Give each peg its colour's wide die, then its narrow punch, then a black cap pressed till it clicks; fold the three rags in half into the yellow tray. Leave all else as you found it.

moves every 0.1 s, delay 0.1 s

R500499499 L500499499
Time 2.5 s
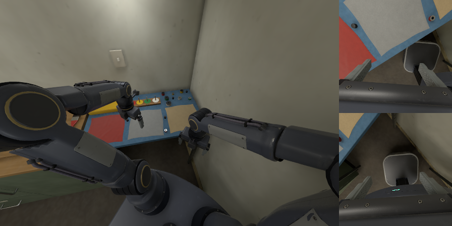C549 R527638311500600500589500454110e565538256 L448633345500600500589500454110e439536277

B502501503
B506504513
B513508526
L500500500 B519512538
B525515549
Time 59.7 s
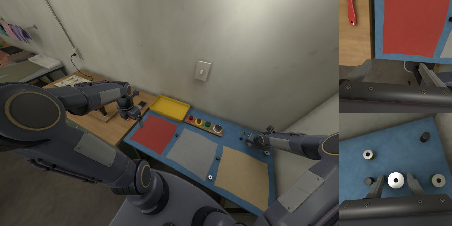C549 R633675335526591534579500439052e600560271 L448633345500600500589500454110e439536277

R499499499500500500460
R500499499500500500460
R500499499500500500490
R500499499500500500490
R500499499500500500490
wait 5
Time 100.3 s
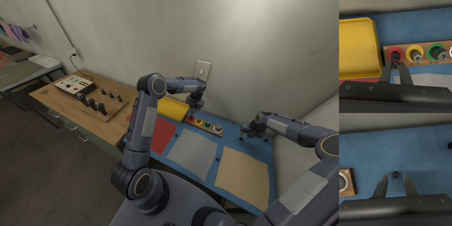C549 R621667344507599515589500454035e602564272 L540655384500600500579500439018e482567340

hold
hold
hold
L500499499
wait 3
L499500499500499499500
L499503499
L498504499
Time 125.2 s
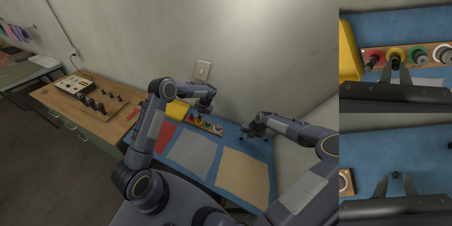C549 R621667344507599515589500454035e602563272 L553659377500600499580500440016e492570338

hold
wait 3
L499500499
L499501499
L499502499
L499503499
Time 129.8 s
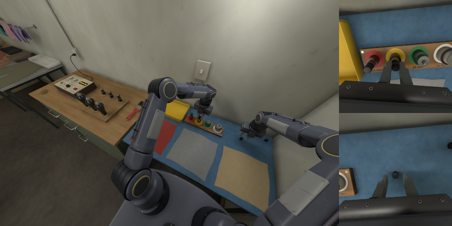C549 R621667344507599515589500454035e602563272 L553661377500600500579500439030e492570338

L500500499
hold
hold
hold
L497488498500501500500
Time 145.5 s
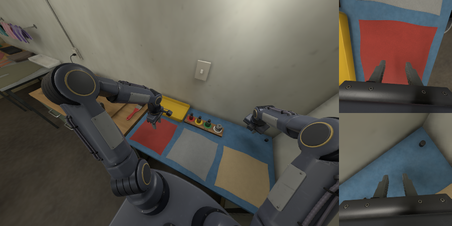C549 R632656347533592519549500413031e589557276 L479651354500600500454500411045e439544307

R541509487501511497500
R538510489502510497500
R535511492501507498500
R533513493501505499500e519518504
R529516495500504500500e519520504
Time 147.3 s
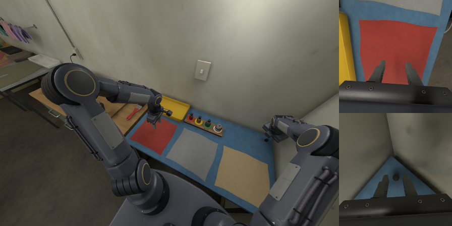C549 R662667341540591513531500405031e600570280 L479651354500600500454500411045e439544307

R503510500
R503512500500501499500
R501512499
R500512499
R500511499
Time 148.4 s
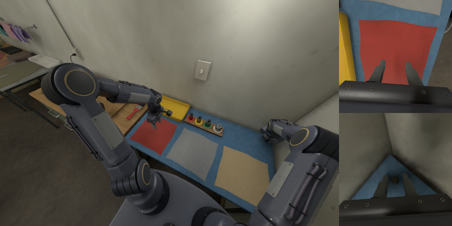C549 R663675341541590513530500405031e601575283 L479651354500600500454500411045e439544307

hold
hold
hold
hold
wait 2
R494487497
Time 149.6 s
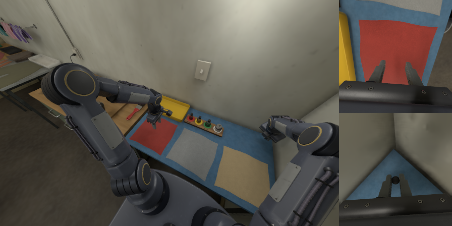C549 R653664341540590516537500407016e595564278 L479651354500600500454500411045e439544307

R458485509500487500500
R454487510500487501500
R452489512500486501500
R452489513500486500500
R453491513500486500500
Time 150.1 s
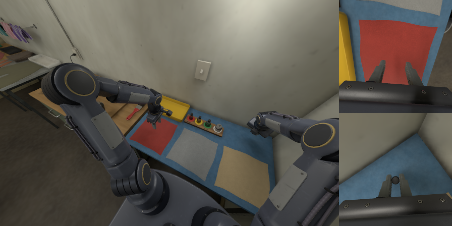C549 R629657347535590525559500419016e586555275 L479651354500600500454500411045e440544307

R453492513500485500500
R454493513500485500500
R454494513500485500500e493495498
R456495513500485500500e495497500
R460496512500486501500e494499502
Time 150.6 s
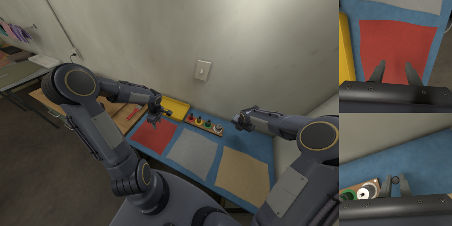C549 R608654353528590533577500436016e581552274 L479651354500600500454500411045e440544307

R461498514500487501500e492500505
R463500513501490500500e491502507
R466502513501492500500e490504509
R471503511500494500500
R483502507500496500500
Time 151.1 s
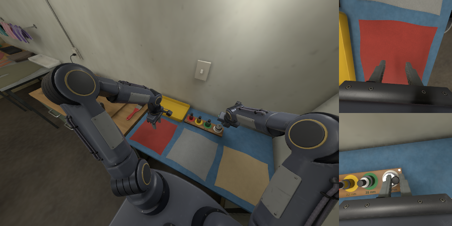C549 R588654360521590538588500452016e577552276 L479651354500600500454500411045e440544307

hold
hold
hold
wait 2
R500500499
R500502499
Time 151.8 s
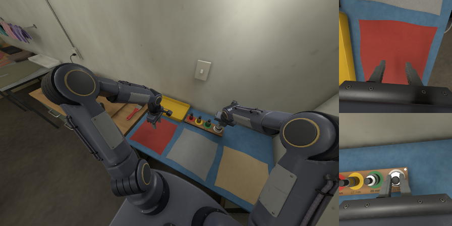C549 R585655362520590538589500454016e575552278 L479651354500600500454500411045e440544307

R501503499
R501503499
R501503499500501500500
R500503499
R500503499
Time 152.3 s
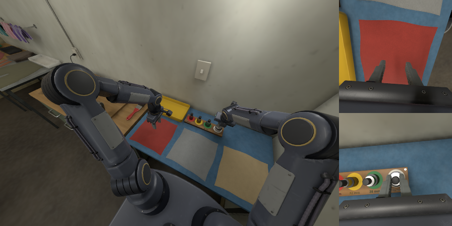C549 R585656362520590538588500453016e575553279 L479651354500600500454500411045e440544307

R500503499
R500504499
R500504499
R500503499
R500503499
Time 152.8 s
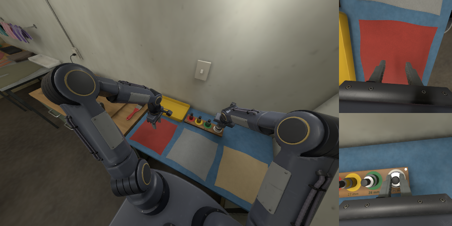C549 R585659362520590538588500453016e574554280 L479651354500600500454500411045e440544307

R500503498
R500503498
R500502499
R500503499
hold
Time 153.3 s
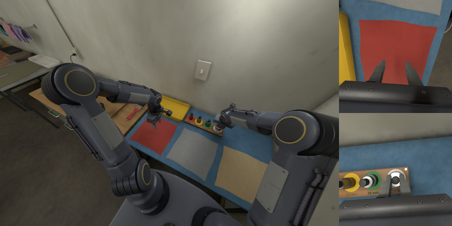C549 R585660362520590538588500453016e574555281 L479651354500600500454500411045e440544307

R500499499
hold
hold
hold
hold
hold
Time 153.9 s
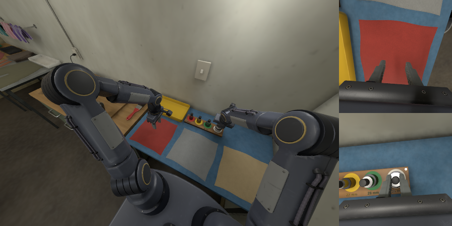C549 R585660362520590538588500453016e574555281 L479651354500600500454500411045e440544307

R500500499
R500503499
R500505499
R500508498
R500511498
R500512498
R500513498
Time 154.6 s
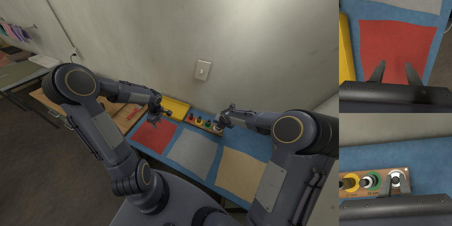C549 R586660363521590539588500453016e574555282 L479651355500600500454500411045e440544308

R500513498498500501500
R500514498
hold
hold
hold
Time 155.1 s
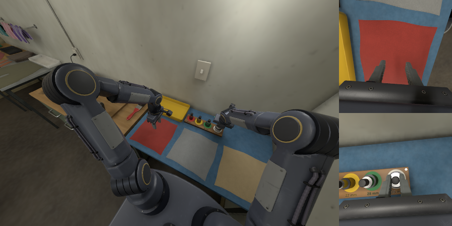C549 R586660363521590539588500453016e574555282 L479651355500600500454500411045e440544308

R500514498
hold
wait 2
R500511498
R500508498
R500506498
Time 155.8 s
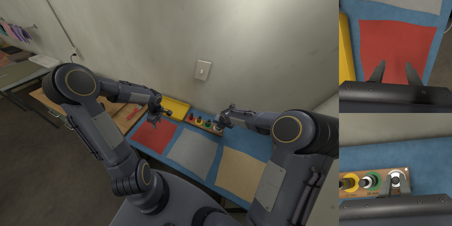C549 R586661363520590539588500453016e574555282 L479651355500600500454500411045e440544308

R500503498
R500501499
R500499499
R500498499
hold
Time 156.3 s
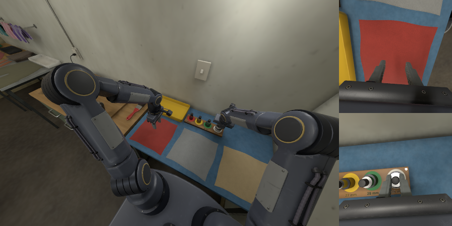C549 R585661362520591538588500453016e574555281 L479651354500600500454500411045e440544307

hold
R500498499500500500514
hold
hold
hold
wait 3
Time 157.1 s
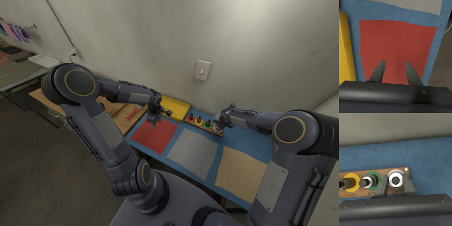C549 R585660362520591537588500453030e574555281 L479651354500600500454500411045e440544307

hold
hold
hold
R500500498
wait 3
R499489497500501500500
R497479494500503500500
R492477490499507501500
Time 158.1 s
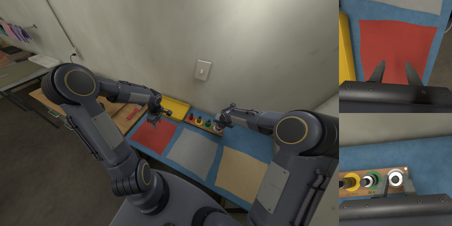C549 R585658361520591537588500452030e574554280 L479651354500600500454500411045e440544307

R488484486497510502514
R485490485497511502500
R483494485497512503500
R483497485498513504500
R483499486499514504500
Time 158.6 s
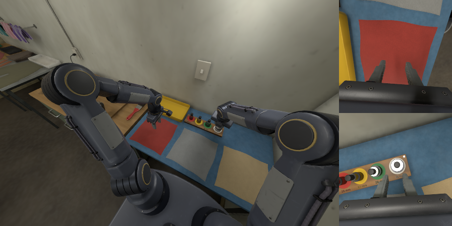C549 R578651355523593529577501437039e569549276 L479651354500600500454500411045e440544307

R482500486499514504500
R481500486499514504500
R481499486499515504500
R480499486499516505500
R480500487499515505500
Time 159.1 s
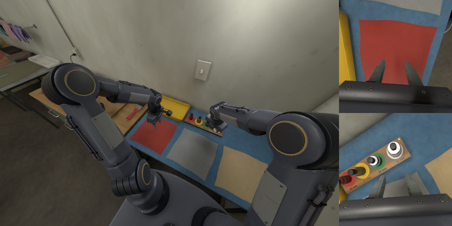C549 R567651347522595521555505417044e560547274 L479651354500600500454500411045e440544307

R479500487499515505500
R479500487499515504500
R479499487499516504500
R479499487499515505500
R478500488499515505500
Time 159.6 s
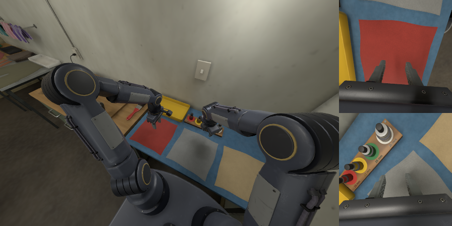C549 R556651341519597513530507405044e554545272 L479651354500600500454500411045e440544307

R478500489499516505500
R478500490499515505500
R478499490499515505500
R478500490499515504500
R478500492499515504500
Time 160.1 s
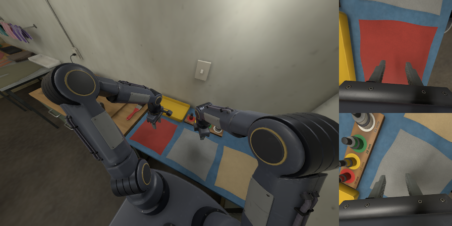C549 R544651336513599507501507400044e549545272 L479651354500600500454500411045e440544307

R479500492499514505500
R479499493500514505500
R480499494499514504500
R480499495499513504500
R481500495499512504500
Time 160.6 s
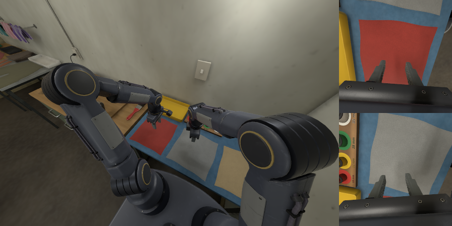C549 R533652333507600502475504403044e544546271 L479651354500600500454500411045e440544307

R482500495500512504500
R482499496500512504500
R483499497499511503500
R485499498499510503500
R491500498500506502500
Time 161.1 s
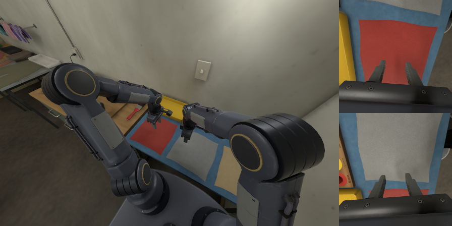C549 R524652332501600500456500410044e540546271 L479651354500600500454500411045e440544307

hold
hold
R501499499
hold
hold
R501499499
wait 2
B500504500
B500516500
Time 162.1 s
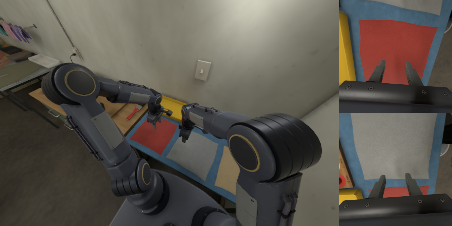C549 R523652332500600500454500411044e540546271 L479651354500600500454500411045e440544308

B500532500
B500546500
B500552500
B500552499
B500544499
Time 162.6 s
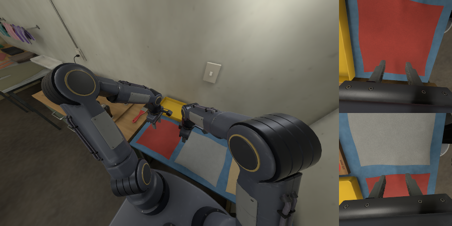C549 R523652332500600500454500411044e538546272 L479651354500600500454500411045e438544309

B500530500
hold
hold
R502499498
hold
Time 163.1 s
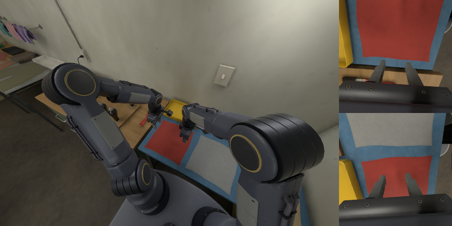C549 R524652331500600500454500411044e541546270 L480651354500600500454500411045e441544307

hold
hold
hold
hold
R500509498 L500509498
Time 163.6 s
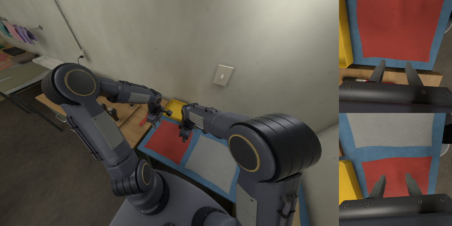C549 R523652332500600500454500411044e540546271 L479651354500600500454500411045e440544307

R499519498 L499520498
R499528498 L499528497
R499530498 L500530497
R500532498 L500531498
R500531498 L500531498
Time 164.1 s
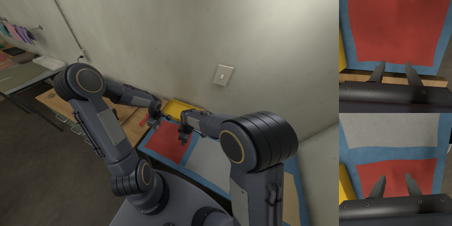C549 R523662332500600500454500411044e538550276 L479662354500600500454500411045e441547315

R500528498500499501500 L500528498
R500524498 L501523498
R500514499 L501513499
hold
hold
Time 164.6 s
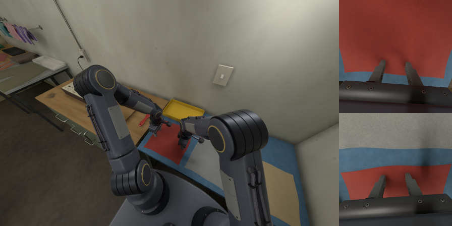C549 R522675331500600500455500411044e536556283 L479675353500600500454500411045e443553324

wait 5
L501499499
hold
hold
hold
R501500499 L500500499
R501501499 L500501499
R500502499 L500502499
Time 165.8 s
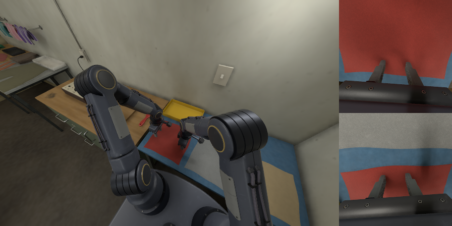C549 R522675331500600500455500411044e536557283 L479675354500600500454500411045e443554325

R500503499
R500503498 L500501499
L500502499
hold
R500502499
R500502499500500500494 L500501499500500500493
hold
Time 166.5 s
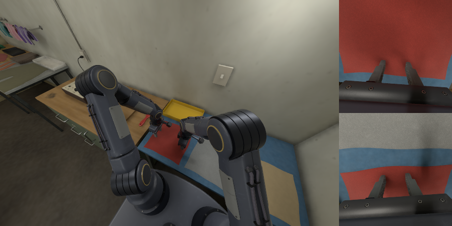C549 R522676332500600500455500411044e535557283 L479676354500600500454500411045e443554326

hold
L500501499500500500504
hold
hold
R500501498500500500493 L500502499500500500494
hold
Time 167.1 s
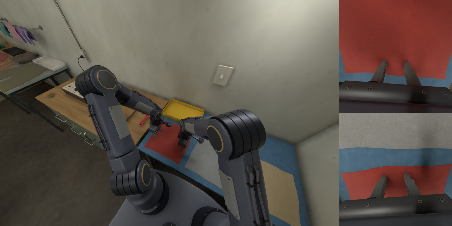C549 R522676332500600500455500411039e535557283 L479676354500600500454500411039e443554325

L500501499500500500494
R501502499
R500499499 L500499499
hold
hold
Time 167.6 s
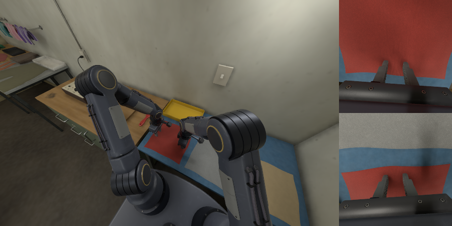C549 R522676331500600500455500411032e535557283 L479676354500600500454500411033e443554325

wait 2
R501500499
R501501499 L501501499
R500503499 L501502499
R500504499 L500503499
hold
R500503499 L500502499
hold
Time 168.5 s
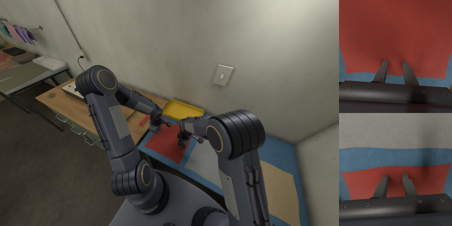C549 R522676332500600500455500411032e535557284 L479676354500600500454500411033e443554326

R501502499
R501502499500500500490 L501502499500500500490
R500502499500500500490 L501502499500500500490
R500502499500500500490 L500501499500500500490
R500502498500500500490
R500503498500500500490 L500502498500500500490
R501502498500500500490 L500502498500500500490
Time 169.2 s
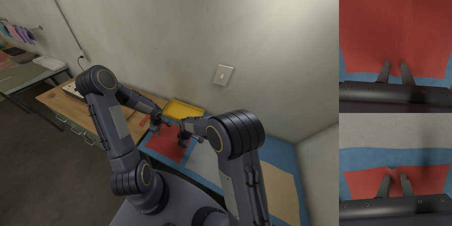C549 R522676332500600500455500411023e535557283 L479676354500600500454500411024e443554326

R501502498500500500492 L500502498500500500492
R501503499500500500493 L500501499500500500493
L500502499500500500495
hold
R501502499
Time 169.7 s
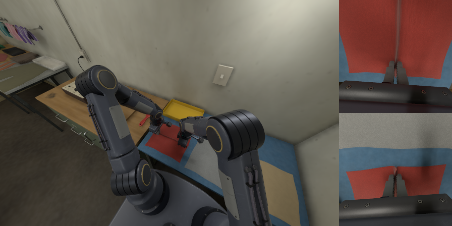C549 R522676332500600500455500411005e535557284 L479676354500600500454500411006e443554326

hold
L500501499
hold
L500502499
R501503499
hold
hold
R501502499
hold
hold
L500501499
R501503499
hold
L500502499
R501502499
hold
hold
hold
R501503499
hold
hold
R501502499
hold
hold
R501503499 L500501499
hold
L500502499
R501502499
hold
hold
hold
R501503499
hold
hold
R501502499
hold
hold
R501503499 L500501499
hold
L500502499
R501502499
hold
hold
hold
R501503499
hold
hold
hold
R501502499
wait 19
R500499499
hold
R500500499500500500495
hold
hold
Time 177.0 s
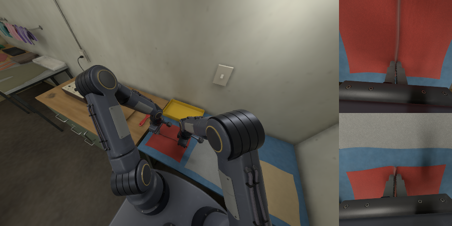C549 R522676332500600500455500411004e535557283 L479676354500600500454500411002e443554325

R501500499500500500511
hold
hold
hold
hold
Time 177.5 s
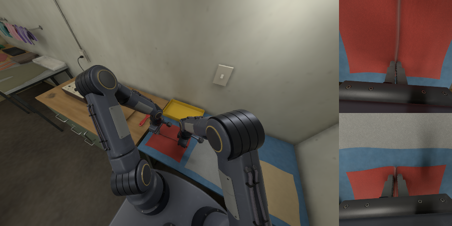C549 R522676332500600499455500411013e535557283 L479676354500600500454500411002e443554325

hold
R500500499501500500493
R500500499501500500493
R500500499500500500493
hold
hold
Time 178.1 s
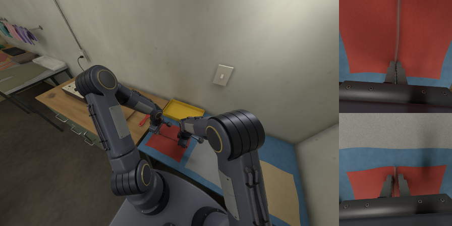C549 R522676332501600500455500411013e534557283 L479676354500600500454500411002e443554325

R500500499500500500495
hold
hold
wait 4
R501496499501500501500 L500495499
R501491499 L500489499
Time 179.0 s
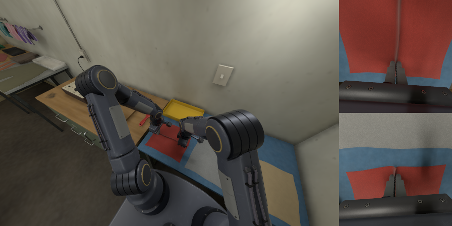C549 R522676332501600500455500411002e535557283 L479676354500600500454500411002e443554325

R501486498 L501483498
R500483498 L500481498
R500480499501500500500 L500478499
R500479499 L500477500501500499500
R501478499501500500500 L500476500
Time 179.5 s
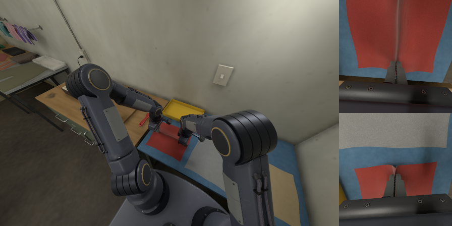C549 R522668332500600501455501411002e537552278 L479667354500600500454500411002e441548317

R501476500501501499500 L500476499501500499500
R501474500502501499500 L501475500502500499500
R501474500502500499500 L501474501
R501475500502500499500 L501474501502500500500
R501475502502500499500 L501475502502500499500
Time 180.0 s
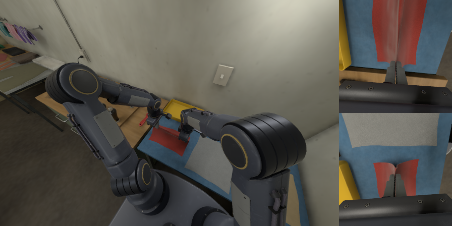C549 R522656332501600503454503411002e538547272 L479655354502600503454503411002e440544309

R502476503503500498500 L501476503504500498500
R502476505505500497500 L501477505505500498500
R503477506506500497500 L502477507506500497500
R504479508505500497500 L504479508505500497500
R505481510505500497500 L504480510505500497500
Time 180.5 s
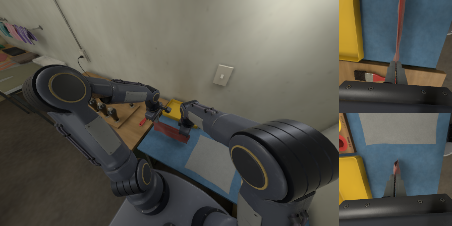C549 R523644335504599510454511412002e538543265 L480643357505599510454511412002e440540298

R505482511505500497500 L505482511505500498500
R504484509505500498500 L504484509505500498500
R504486507504500498500 L503486508504500498500
R503492504 L502491504
L501497501
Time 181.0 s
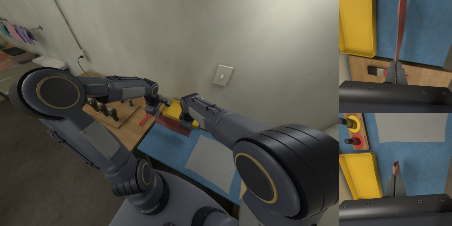C549 R525634340509598519455521413002e537541262 L482633363510598518455520413002e440539294

hold
hold
hold
hold
L500499498
